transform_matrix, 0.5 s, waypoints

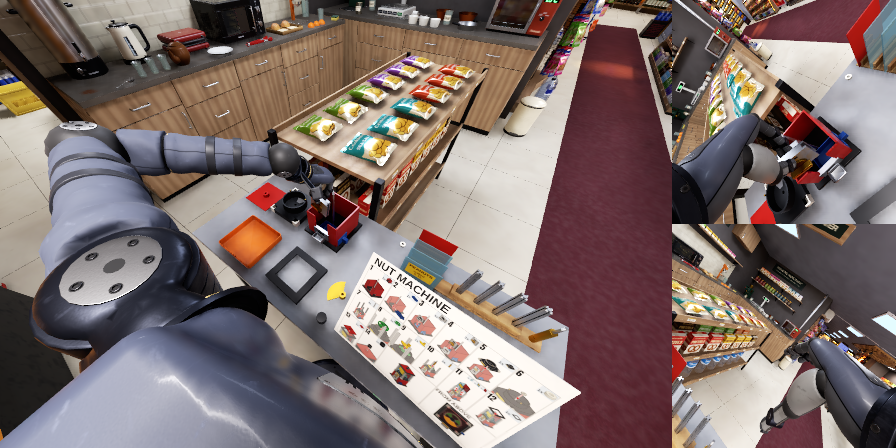R 460 -369 476, 52 24 -82, 74 35 57, 96, tips 15 -12 123, 21 106 124, 4 106 125, -13 107 122, -28 104 102. L 483 370 236, 3 15 -99, -97 25 1, 7, tips 17 -34 124, 21 -56 126, 7 -56 125, -10 -43 56, -22 -42 51. Base. Head 36 52. Camera 111 44 736, 50 36 -79, 58 -81 0
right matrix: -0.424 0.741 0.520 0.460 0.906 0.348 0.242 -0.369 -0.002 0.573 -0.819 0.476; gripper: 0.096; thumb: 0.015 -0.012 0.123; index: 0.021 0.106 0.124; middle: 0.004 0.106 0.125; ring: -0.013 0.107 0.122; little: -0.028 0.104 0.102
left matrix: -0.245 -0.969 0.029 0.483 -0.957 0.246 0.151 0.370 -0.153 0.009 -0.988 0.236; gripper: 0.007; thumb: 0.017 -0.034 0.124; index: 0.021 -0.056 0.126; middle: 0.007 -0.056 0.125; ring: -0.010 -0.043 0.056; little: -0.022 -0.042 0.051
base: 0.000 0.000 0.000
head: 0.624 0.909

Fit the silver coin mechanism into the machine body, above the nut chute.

right matrix: -0.424 0.742 0.519 0.460 0.906 0.348 0.242 -0.370 -0.001 0.573 -0.819 0.476
left matrix: -0.061 -0.998 0.008 0.484 -0.984 0.061 0.166 0.368 -0.166 0.002 -0.986 0.195; gripper: 0.000; thumb: 0.021 -0.057 0.116; index: 0.020 -0.041 0.120; middle: 0.006 -0.049 0.122; ring: -0.011 -0.042 0.056
